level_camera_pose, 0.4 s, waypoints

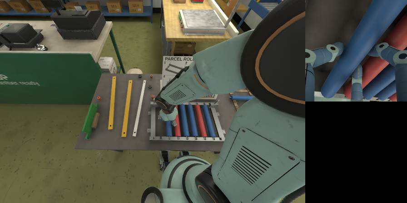R 105 599 217, 19 98 -1, 98 -19 -1, 36, tips 0 -28 147, 21 14 146, -21 14 146. Base. Head 1 60. Camera 645, 0 87 50, 100 0 0
R526650304519598499598481499036t500500500i500500500m500500500 B500500500 E500500

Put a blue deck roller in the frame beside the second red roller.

R526650304519598499598481499049t500496500i507502501m493502501 E499500
